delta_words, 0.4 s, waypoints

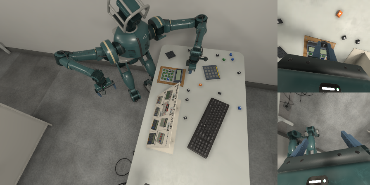R -345 948 515, 0 100 0, -87 0 -49, 110. L 287 1014 691, 0 100 -1, -21 -1 -98, 19. Base. Camera 1134, -11 88 46, 99 12 0

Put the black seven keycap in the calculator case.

R right 0 L left 105 down 33 away 73 tipaway 1 cw 2 close 3 B500500500
